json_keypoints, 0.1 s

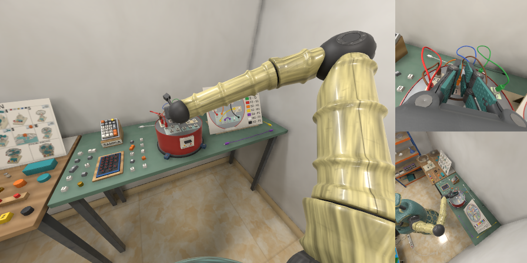R 792 -86 190, 92 7 -39, 8 -100 1, 10. Base. Head -18 34. Camera 133 -28 495, 79 -26 -56, -31 -95 0
{"arm": {"points": [682.3, -95.1, 237.4, 791.1, -71.5, 190.1, 793.5, -101.2, 190.3]}, "base": [0.0, 0.0, 0.000], "head": [-0.313, 0.593]}

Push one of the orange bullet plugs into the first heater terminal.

{"arm": {"points": [683.7, -97.3, 244.6, 791.1, -73.1, 195.0, 793.7, -101.4, 194.9]}}
